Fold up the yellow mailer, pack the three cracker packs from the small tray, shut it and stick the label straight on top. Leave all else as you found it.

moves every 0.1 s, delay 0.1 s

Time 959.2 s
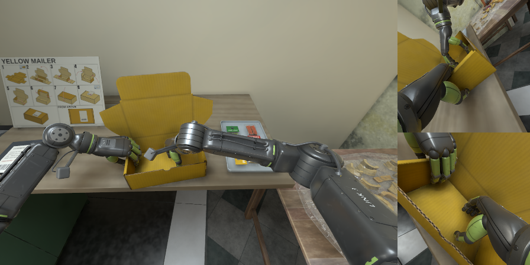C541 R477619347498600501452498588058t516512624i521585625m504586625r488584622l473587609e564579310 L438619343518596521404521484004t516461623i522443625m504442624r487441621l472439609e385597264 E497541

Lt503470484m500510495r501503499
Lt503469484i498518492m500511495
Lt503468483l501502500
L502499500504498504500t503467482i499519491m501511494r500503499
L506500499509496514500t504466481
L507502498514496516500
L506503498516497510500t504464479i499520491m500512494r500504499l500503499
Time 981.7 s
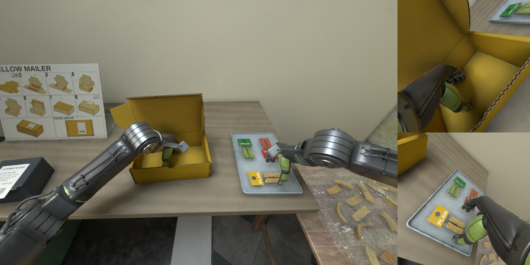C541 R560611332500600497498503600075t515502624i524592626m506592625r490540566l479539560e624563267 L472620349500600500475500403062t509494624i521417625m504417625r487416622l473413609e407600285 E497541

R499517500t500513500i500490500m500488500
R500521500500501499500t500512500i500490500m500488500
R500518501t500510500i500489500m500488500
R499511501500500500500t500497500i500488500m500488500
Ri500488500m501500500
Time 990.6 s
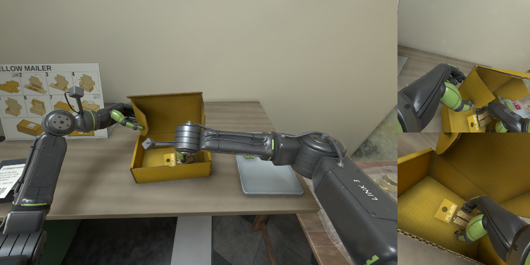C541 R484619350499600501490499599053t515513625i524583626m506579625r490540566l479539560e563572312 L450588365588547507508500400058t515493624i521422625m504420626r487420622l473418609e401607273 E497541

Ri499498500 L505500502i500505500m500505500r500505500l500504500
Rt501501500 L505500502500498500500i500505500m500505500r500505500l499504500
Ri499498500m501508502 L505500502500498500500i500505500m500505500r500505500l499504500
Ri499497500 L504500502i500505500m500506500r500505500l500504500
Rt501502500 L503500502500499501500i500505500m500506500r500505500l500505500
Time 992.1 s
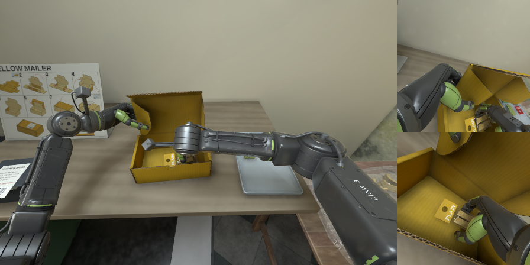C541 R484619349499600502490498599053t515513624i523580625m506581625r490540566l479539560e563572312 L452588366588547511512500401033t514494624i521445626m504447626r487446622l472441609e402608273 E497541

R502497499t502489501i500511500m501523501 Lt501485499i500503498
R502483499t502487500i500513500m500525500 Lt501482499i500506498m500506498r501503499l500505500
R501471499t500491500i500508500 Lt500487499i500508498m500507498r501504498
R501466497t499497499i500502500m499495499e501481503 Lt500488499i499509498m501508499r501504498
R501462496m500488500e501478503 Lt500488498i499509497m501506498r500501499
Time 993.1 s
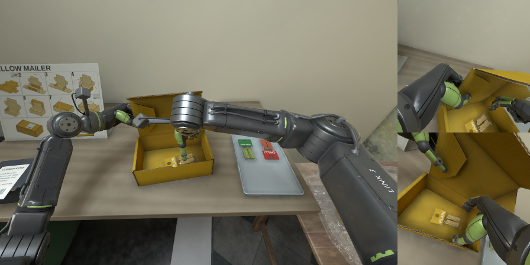C541 R486597343500600500490500600076t515502625i523592626m507592625r490540566l479539560e565561313 L452589365588547511512500401004t515475624i521456623m505456624r488452620l472451610e402608272 E497541

R527493477500499500500 Lt501483496i498509496
R537497490e537499490 Lt501482495m501505497
R552500502499496500500e553499482 Le501500501
R561501509499492500500 Lt501479494i496509496r500501500
R560504513499483500500
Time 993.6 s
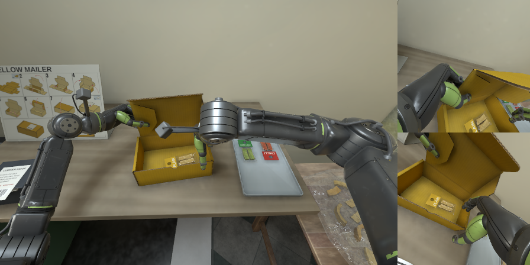C541 R503595335500600500487500599075t515502625i523592626m507592625r490540566l479539560e582561308 L452589365588547511512500401003t515475624i524457623m505456624r488452620l472451610e402608272 E497541

R551505516499473500500 Lt502477493i497510494m499506496
R541509518499468500500 Lt503477493i500512494r500501500
R531508517500467500500 Lt503476492m499507496
R525508517500467500500 Lt503475492i499513494r500501499
R521508516500467500500 Lt503474491r500502499
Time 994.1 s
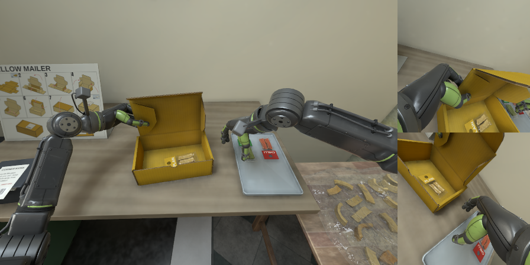C541 R528598344501600498444502583075t515502625i523592626m507592625r490540566l479539560e607563290 L452589365588547511512500401003t515473624i520456623m506455624r488454621l472451610e402608272 E497541

R521508516501466500500 Lt503473490i498514492m500508495
R521508516501466500500 Lt503471490m500508495
R520508516500467500500e490503510 Lt503470489i498515492m501509495r501501500
R519509515500467500500
R517510513500469500500
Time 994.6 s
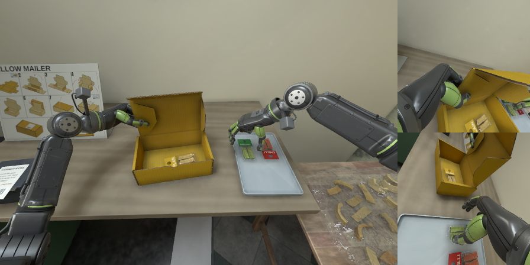C541 R540603353503600499407503537075t515502625i523592626m507592625r490540566l479539560e608566290 L452588365588547511512500401003t515473624i521456623m504455624r488455620l472451610e402608272 E497541

R515511511500474500500
R509516506501484500500
R504519502501493500500
R501512499
R500503499 Li498515492m502508495r500502499
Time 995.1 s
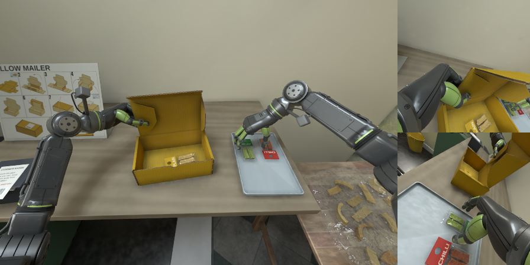C541 R546611358503600500400503500075t515502625i523592626m507592625r490540566l479539560e601569295 L452588365588547511512500401002t515473624i521455624m503456624r488455620l472451610e402608272 E497541

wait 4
R499499499
Li498514493r501503499
R499499499
hold
Lr500503498
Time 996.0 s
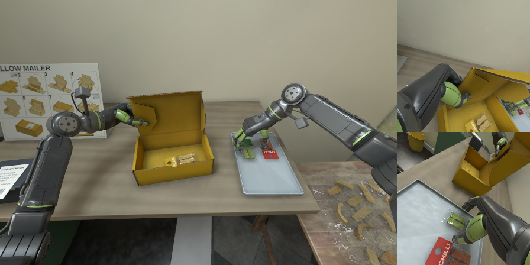C541 R546612358503600500400503500075t515502625i523592626m507592625r490540566l479539560e601570295 L452588365588547511512500401002t515473624i521456624m503456624r488456620l472451610e402608272 E497541

R499500499t500505500i500495500m500494500 Lt504466486i498516491m502509494
R498508499500499500500t500511500i500489500m500488500 Lt504462483i497518490m502510494r501504497
R497517499500498500500i500489500m500488500 Lt505459480i497520488m502511493
R498520499500498500500t500510500i500489500m500488500
R500517499t500509500i500488500m500488500
R500509499t500509500i500488500m500488500 Li497520489
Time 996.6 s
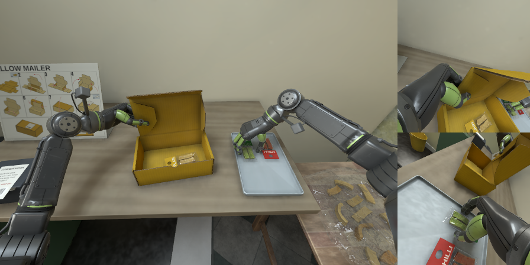C541 R545618358503600499400503497051t515513625i523580626m507579625r490540566l479539560e599572295 L452588365588547511512500401002t515472623i521455624m504456624r488456620l472451610e402608272 E497541

Rt500499500i500499500m499500500
R503504499t500502499i500499499m500502499r500500499l500500499
R503502499t500506499i500498499m500502499r500500497l501500497 Lt504462483i497518490m501510494
R502501499t500509498i500496499m500499499 Lt503469488i498514493m501508495r501503498
Rt500510498i499491499m500494499r500500497l501501497 Lt503470488
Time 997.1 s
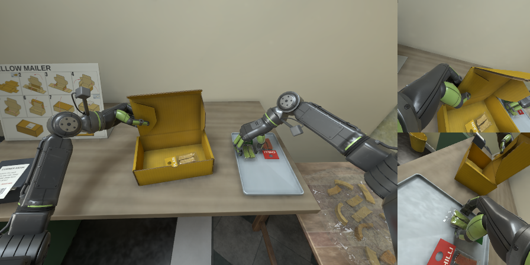C541 R545619358502600500400502497042t515518624i524576625m506574625r490540565l479539558e599573296 L452588365588547511512500401002t515472623i521455624m504456624r488456620l472451610e402608272 E497541

R501500498i499490499m500493499r500500497l501500497 Lt503471489i498513493
R501499498m500493499l500500498 Lt503469488i498514493r500503498
Rt500505500i500495500r500500497l500500498 Lt504465485i498517491m501510494
Rt500505500i500497500m500496500l500500498 Lt504461482i497519489m501511493r500504497
Rt500505500i500497500r500501497l500501498 Lt505460481i497520489
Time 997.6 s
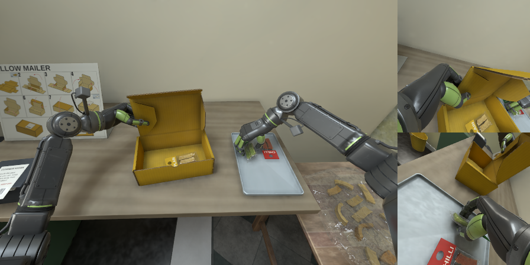C541 R545619358503600500400503497023t515528623i523566624m506565623r490540560l479539554e599573295 L452588365588547511512500401002t515472623i521455624m504455625r488456619l472451610e402608272 E497541

Rt500504499i500496499m500496500l500501498 Lt505460480
Rt500504499
Ri500496500m500497500r499501499l500501499
R500498499t500501500i500498500r499501499 Lt504463483i498515493m500508496r502504498
R500496499l500501499 L501499500500501500500t503470488i498510495m500505497
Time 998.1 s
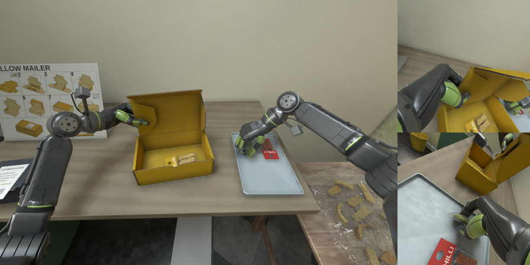C541 R545619358503600500400503497013t516533622i523562624m506561624r490541557l479541552e599573295 L452588365588547511512500401002t515472623i521455624m505455625r487456619l472451610e402608272 E497541

R500493499r500501499 L502499501500503500500t501477492i499506497m499503498r501503499
R500491499t500501500i500499500m500499500 L503498501500504500500t500485496i499503499m499501499r500501499
R500489499r500501500l500500501 L503498501500504500500t500492498i498501499m500499500r499498501
R500482498r500500501 L503499501500504500500m500501500
R499473496500501500500 L503499501500504500500t500495499m500502499r500498501
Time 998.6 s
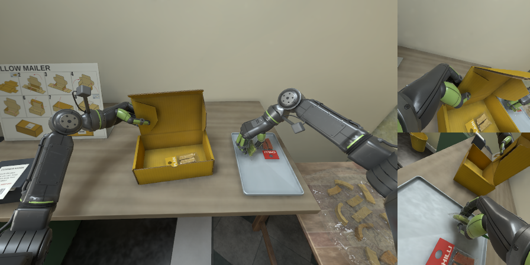C541 R545616358503600500400503497013t515532623i523561624m507561624r490543556l478542551e600572295 L453588366588547507507500400004t515472623i521453624m504453625r488455620l472451610e402607274 E497541

R497466492500507500500t500501500r500500501l501499501 L502499501500504500500t500495499
R495464489500513500500r500500501 L502499501500504500500t500495499i500501500m500501500
R492472486500520500500 L503499501500504500500t500495499r500499501
R490481485500525500500l500500501e518490485 L503498501500503500500t500495499r500499501
R489489484500528500500
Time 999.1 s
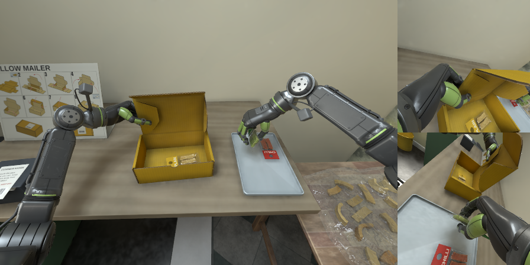C541 R543600354503600500401503515014t515532623i523561624m507561624r490542558l479541552e605566292 L455588367588547500500500400005t515474624i521454624m504454625r488452621l472451610e404605277 E497541

R489491485500528500500 Lt500496499
R488493485500528500500
R488492485500528500500
R488492484500528500500
R488493484500528500500r500500501
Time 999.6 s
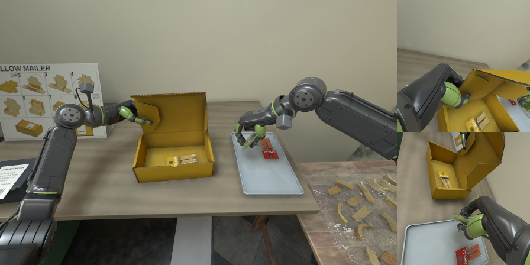C541 R537596346502600499421502562014t515532623i523561624m507561624r490542558l478541553e612563286 L455588367588547499499500400005t515475624i521454624m504454625r488452622l472451610e404604278 E497541

R486493484500528500500
R484492485501529500500t501502500
R480492485501528500500
R476492485500528500500m500499500
R466492485500527500500m500498500e460491535
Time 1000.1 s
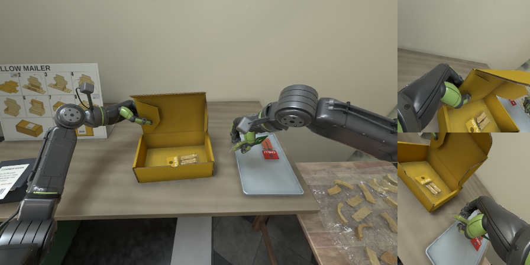C541 R529592339501600500462501592013t516532623i523561624m507561624r490542559l478541553e608560290 L455588367588547499499500400005t515475624i521454624m504454625r488452622l472451610e404604278 E497541

R455493485501525500500i500499500e447489540
R444495489501516500500t500502500
R436498493500507500500
R434501498i500498500e433487525 Le500501501
R437502503t500503499e437481516
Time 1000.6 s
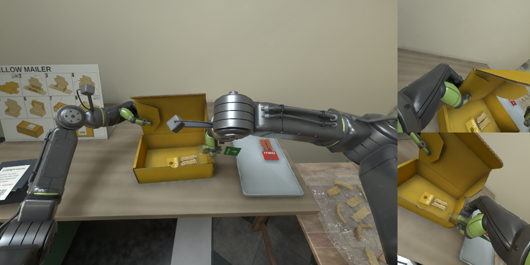C541 R503591333500600500495500600013t516532624i523561625m507560624r490542559l478541553e580558309 L455589367588547499499500400005t515475624i521454624m504454625r488452622l472451610e404605277 E497541

R442504514500500500500m500498500
R446507523i500498500
R454509525
R464512521
R479520514501500501500i500497499m499498499
